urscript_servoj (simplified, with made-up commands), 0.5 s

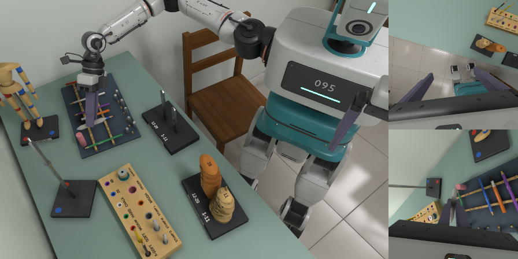R joints 68 105 -80 86 -59 52 36, 409 -618 118, 55 16 -82, -74 -37 -56, 14. L joints 152 28 -111 93 143 -101 59, 349 128 418, 0 0 -100, 0 -100 0, 128. Torso joints 355. Base. Camera 761 -12 884, -52 -31 -80, -51 86 0
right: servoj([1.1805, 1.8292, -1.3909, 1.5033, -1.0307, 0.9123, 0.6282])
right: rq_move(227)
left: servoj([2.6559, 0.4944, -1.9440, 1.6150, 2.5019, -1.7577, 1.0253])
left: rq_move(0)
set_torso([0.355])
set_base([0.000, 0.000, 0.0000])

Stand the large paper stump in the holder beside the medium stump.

right: servoj([1.1426, 1.6959, -1.3092, 1.5537, -0.9283, 0.9449, 1.0078])
right: rq_move(236)
set_base([0.000, 0.000, -0.0002])
